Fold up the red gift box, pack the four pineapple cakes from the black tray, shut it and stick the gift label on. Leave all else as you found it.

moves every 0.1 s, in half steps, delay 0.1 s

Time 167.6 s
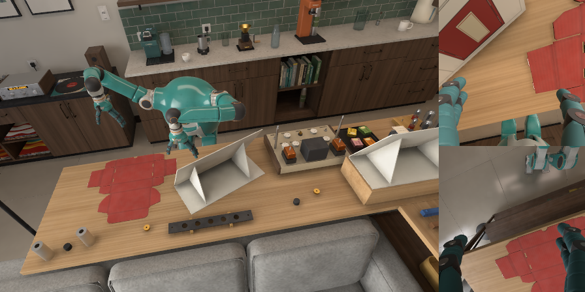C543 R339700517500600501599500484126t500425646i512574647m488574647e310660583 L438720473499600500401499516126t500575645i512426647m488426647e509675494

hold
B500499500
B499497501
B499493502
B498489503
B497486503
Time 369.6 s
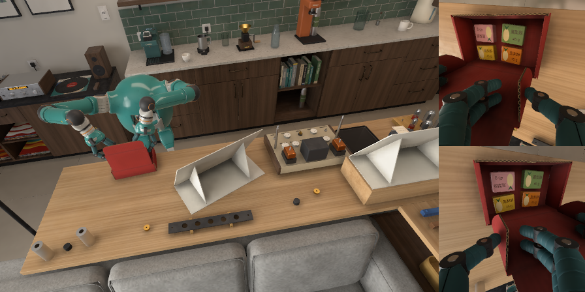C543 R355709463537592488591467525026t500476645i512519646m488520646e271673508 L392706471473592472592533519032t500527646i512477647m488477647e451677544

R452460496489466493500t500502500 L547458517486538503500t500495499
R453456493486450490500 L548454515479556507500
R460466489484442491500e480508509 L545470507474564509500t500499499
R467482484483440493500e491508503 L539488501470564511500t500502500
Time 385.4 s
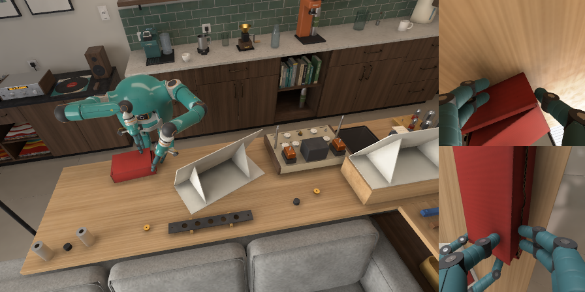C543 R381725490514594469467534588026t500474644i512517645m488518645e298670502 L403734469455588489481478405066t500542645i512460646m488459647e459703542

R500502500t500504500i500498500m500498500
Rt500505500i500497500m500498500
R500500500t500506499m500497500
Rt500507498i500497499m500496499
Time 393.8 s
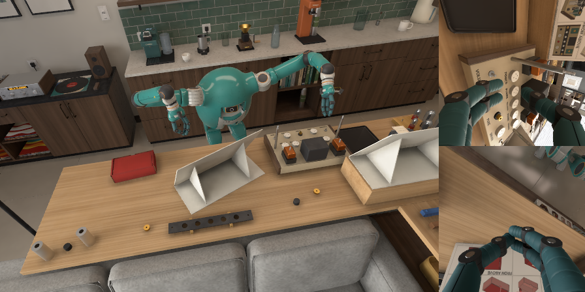C543 R445709500520597485570496571000t500496645i512504646m488505646e382686550 L637705524496567426504426433026t500522646i512479646m488479647e637681640

B509534502
B509533502
B509531502
B509530501
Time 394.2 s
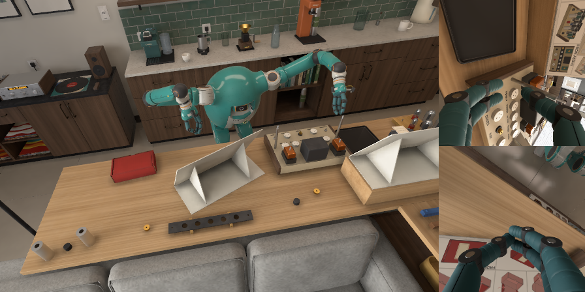C543 R459709501520597486570496572000t500496645i512504646m488505646e393686551 L651705526497567426504426433026t500522646i512479646m488479647e649682642

B508529501
B507528502
B507526502
B507524501
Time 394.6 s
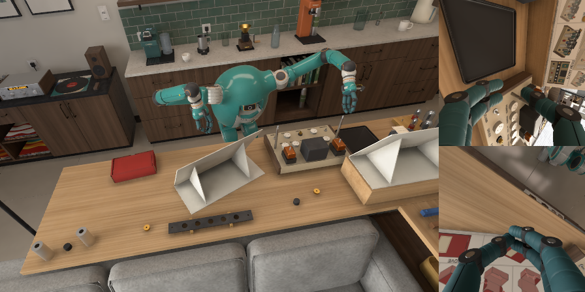C543 R474709503520597486569496572000t500496645i512504646m488505646e409686551 L666705528497567426505426433026t500522646i512479646m488479647e664682644

B507522501
B506521501
B505520501
B505518501
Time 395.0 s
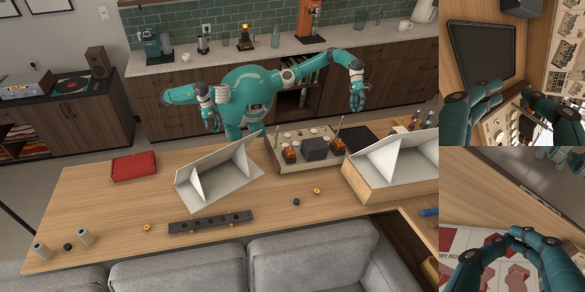C543 R484709503520597486569496572000t500496645i512504646m488505646e419686552 L676705529497567426505426433026t500522646i512479646m488479647e674681645

B505516501
B504514501
B503512501
B503510501
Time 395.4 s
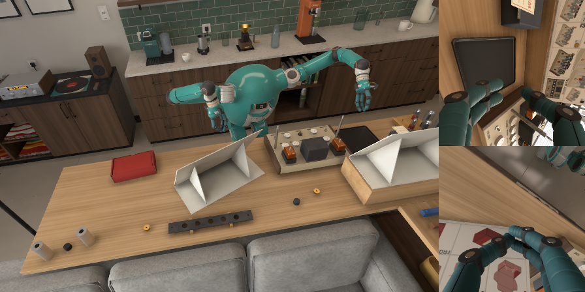C543 R491709504520597486569496572000t500496645i512504646m488505646e425686552 L683705530497567426505426433026t500522646i512479646m488479647e679682646

B502508500
B502506500
B501505500
hold
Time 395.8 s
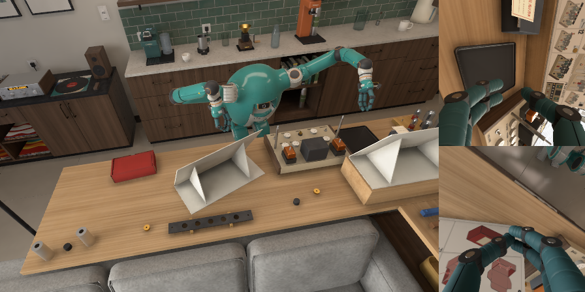C543 R495709504520597486569496572000t500496645i512504646m488505646e429686553 L687705531497567426505426433026t500522646i512479646m488479647e683681647

hold
hold
hold
hold
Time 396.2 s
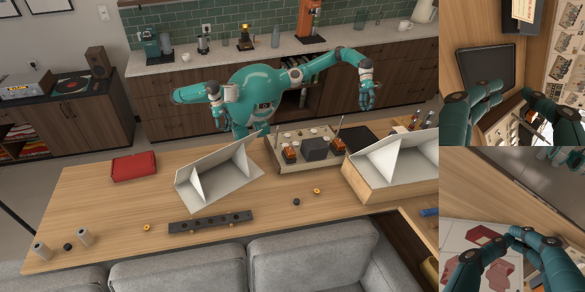C543 R495709504520597486569496572000t500496645i512504646m488505646e429686553 L687705531497567426505426433026t500522646i512479646m488479647e683681647

hold
L548498481495498498500
L599494461492494494500
L621496453490492495500
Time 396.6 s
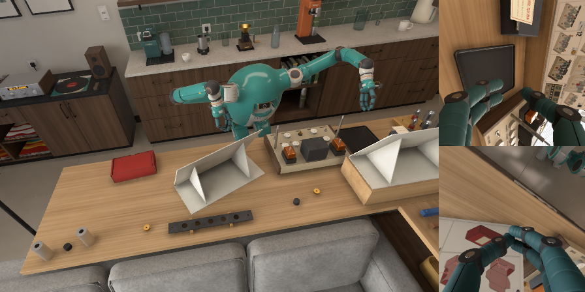C543 R495709504521597486569496572000t500496645i512504646m488505646e429686553 L694704528499565424505424435026t500522646i512479646m488479647e685684643

L621496453490492495500
L618494456489494493500
L610492457489494493500
L571496473492494494500
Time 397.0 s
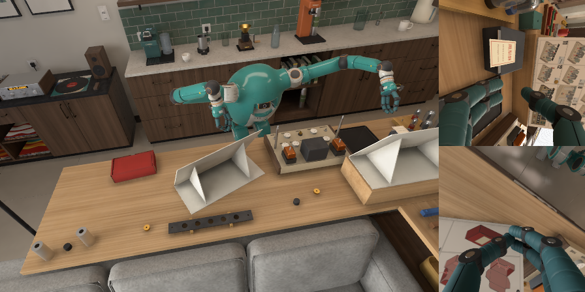C543 R495709504520597486569496572000t500496645i512504646m488505646e429686553 L717703520504560420505420440026t500522646i512479646m488479647e689691632

hold
hold
L500498500
hold
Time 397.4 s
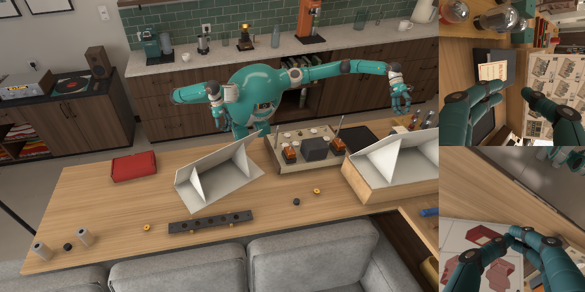C543 R495709504520597486569496572000t500496645i512504646m488505646e429686553 L726702516507557418505418443026t500522646i512479646m488479647e689694627

hold
L499526496
L497554492
L499566490500498500500
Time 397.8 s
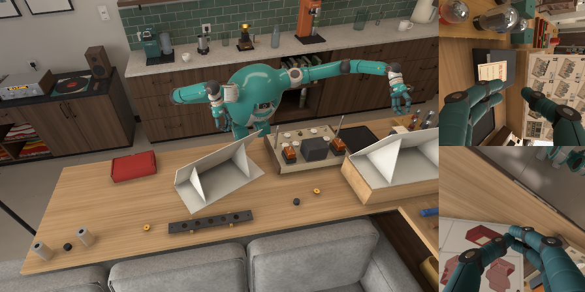C543 R495709504520597486569496572000t500496645i512504646m488505646e429686553 L726706516507557419505418443026t500522646i512479646m488479647e689695627

L501562491
L501552496
L499542498
L500532494
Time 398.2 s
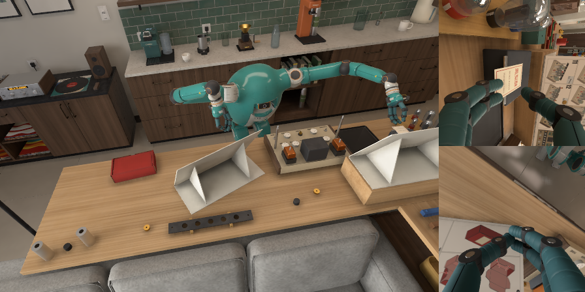C543 R495709504520597486569496572000t500496645i512504646m488505646e429686553 L726718514508557419505418443026t500522646i512479646m488479647e690697628

L500526487
L501514478
L502504476
L502500482
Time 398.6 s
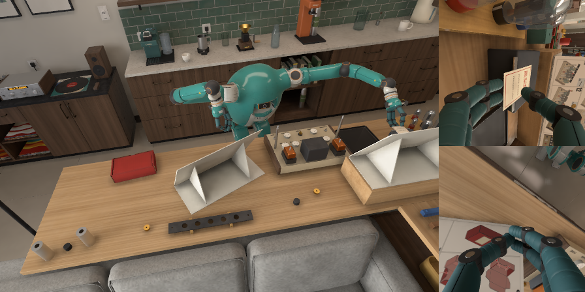C543 R495709504520597486569496572000t500496645i512504646m488505646e429686553 L726723511508557419506418443026t500522646i512479646m488479647e690700626

hold
hold
hold
L499500503t500494500i500504500m500505500
L499500504
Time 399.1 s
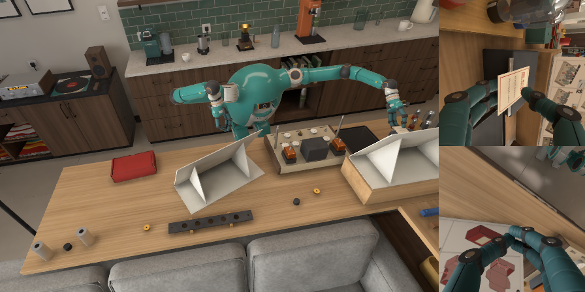C543 R495709504520597486569496572000t500496645i512504646m488505646e429686553 L726723509508557419506418443026t500522646i512479646m488479647e690701624

L499500504t500494500i500505500m500505500
L499502504t500494500i500505500m500506500
L499502504t500494500i500505500m500505500
L499502504t500494500i500505500m500506500
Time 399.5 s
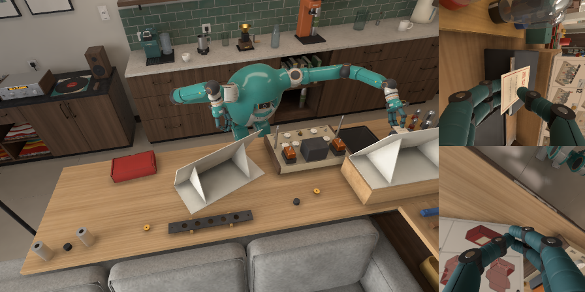C543 R495709504520597486569496572000t500496645i512504646m488505646e429686553 L726723510508557419505418443014t500515646i512484646m488485647e690700625

L499502504t500494500i500505500m500506500
Lt500494500i500505500m500506500
L501500502i500505500m500506500
L501500502t500499499i500505500m500501499
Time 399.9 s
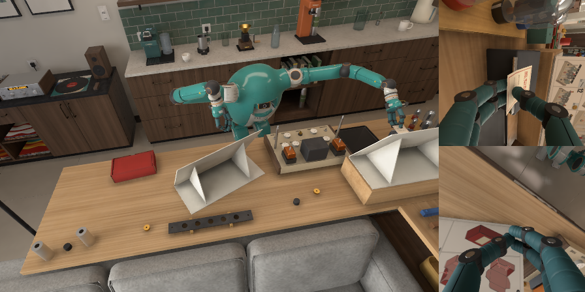C543 R495709504520597486569496572000t500496645i512504646m488505646e429686553 L726723511508557419506418443000t500508646i512490647m488491647e690700626

Lt500498499i500502500m500502499
Lt500494497i500502499m500504498
Lt500491496i500502498m500506498
Lt500492497m500505498
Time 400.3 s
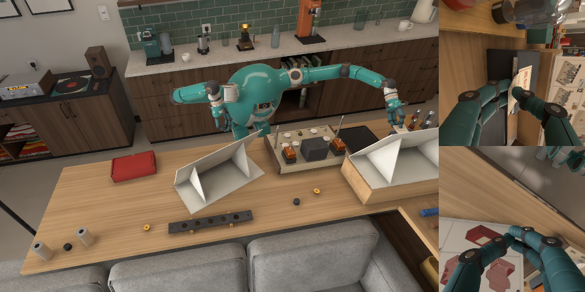C543 R495709504520597486569496572000t500496645i512504646m488505646e429686553 L726723511508557418505418443000t500508646i512492647m488492647e690700626

Li500503498
Li500503499
hold
Lm500505498
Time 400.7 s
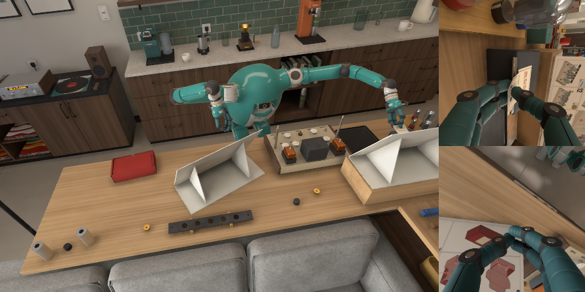C543 R495709504520597486569496572000t500496645i512504646m488505646e429686553 L726723511508557418505418443000t500507646i512492646m488493647e690700626

L500498500
L501490497
L500480494e499490490
L501474491
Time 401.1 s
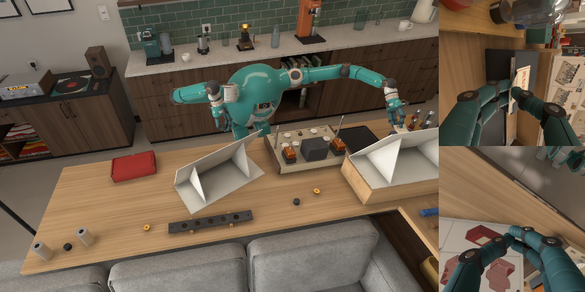C543 R495709504520597486569496572000t500496645i512504646m488505646e429686553 L726722510508557419505418443000t500506646i512492646m488493647e690700625

L501472491
L502474487
L501470485
L501468485
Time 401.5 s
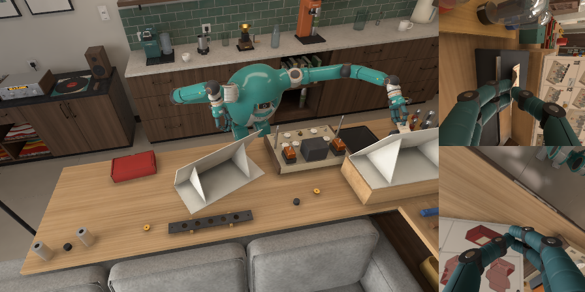C543 R496709504520597486569496572000t500496645i512504646m488505646e429686553 L726716508508557419506418443000t500506646i512492646m488493647e690699622

L501466485t500495498m500504499
L501462485t500496498i500502499m500503499
L501456485
L500446489
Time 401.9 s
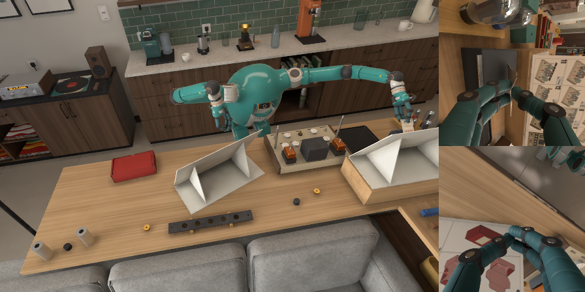C543 R495709504520597486569496572000t500496645i512504646m488505646e429686553 L727707505508557419506418443000t500506646i512492646m488493647e689697615

L499438496i500503499
L488432502
L474434509500498500500
L443458520
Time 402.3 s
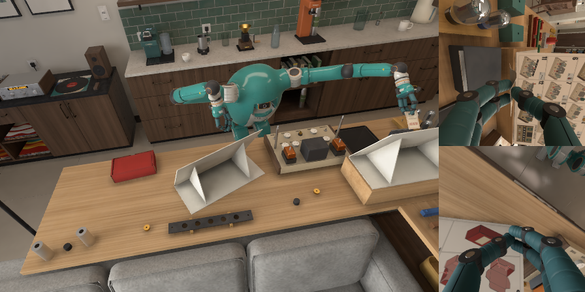C543 R495709504520597486569496572000t500496645i512504646m488505646e429686553 L724693505508557419506418443000t500506646i512492646m488493647e688693612

L417484529
L402502535498500501500
L396508537t500495498i500504499
L396512537t500494498m500504499
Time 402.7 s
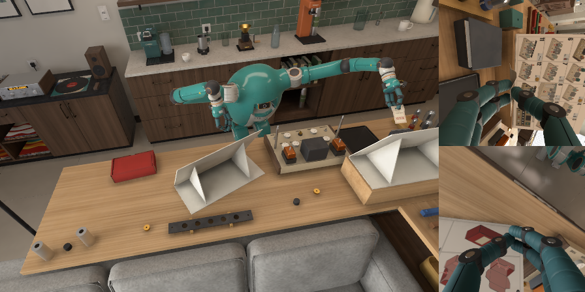C543 R496709504520597486569496572000t500496645i512504646m488505646e429686553 L704692512510557418506418444000t500506646i512492646m488493647e688690627

L398510536501500502500t500494497i500504498
L396508537
L396508537498500501500
L398508536m500504498
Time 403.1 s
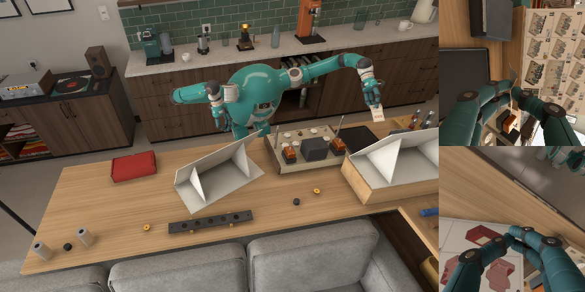C543 R495709504520597486569496572000t500496645i512504646m488505646e429686553 L685694519510556418507417444000t500506646i512492646m488494647e687687635

L400508535
L398508536501500502500t500495498i500503499m500503499
L404508534m500502499
L440504521
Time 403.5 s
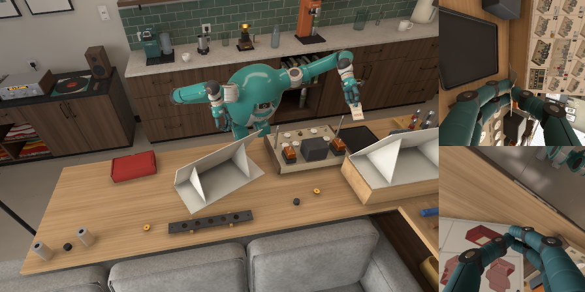C543 R495709504520597486569496572000t500496645i512504646m488505646e429686553 L660696527511556418507417445000t500506646i512492646m488494647e686684640

hold
hold
L502500499500500500500
hold
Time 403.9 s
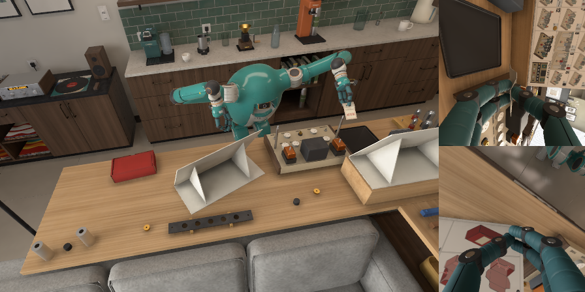C543 R496709504520597486569496572000t500496645i512504646m488505646e429686553 L658696528510556418507417445000t500506646i512492646m488493647e686684639

hold
hold
B500499500
B499497500
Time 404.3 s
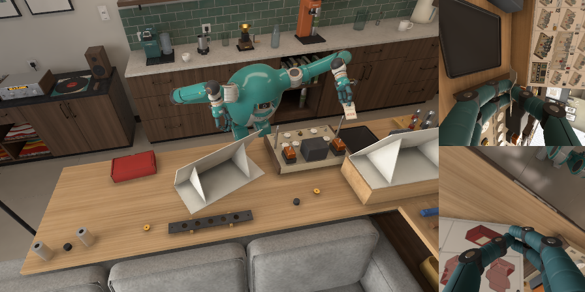C543 R495709504520597486569496572000t500496645i512504646m488505646e429686553 L658696528511556418507417445000t500506646i512492646m488493647e686684639

B498495500
B498494501
B498492501
B497490501
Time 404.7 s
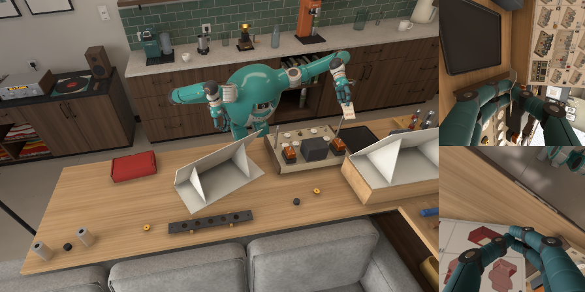C543 R493709504520597486569496573000t500496645i512504646m488505646e427686552 L656696528511556418507417445000t500506646i512492646m488493647e684684639

B496488500
B495486501
B495484501
B495483501
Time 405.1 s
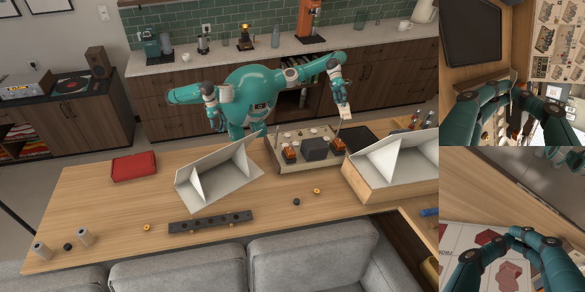C543 R488709504520597486569496573000t500496645i512504646m488505646e422686552 L650696528511556418507417445000t500506646i512492646m488493647e679684639

B494481501
B493479502
B493478502
B492476501
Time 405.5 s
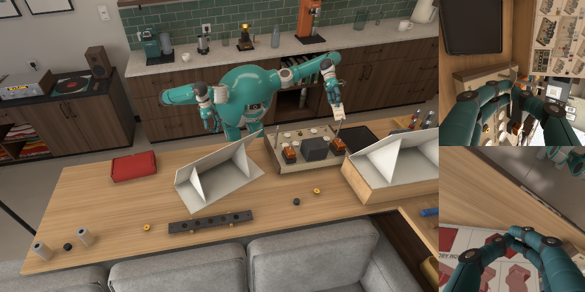C543 R478709503521597486568496573000t500496645i512504646m488505646e412686550 L641696528511556418508417445000t500506646i512492646m488493647e668684639

B492474501
B491473502
B491472502
B491471502
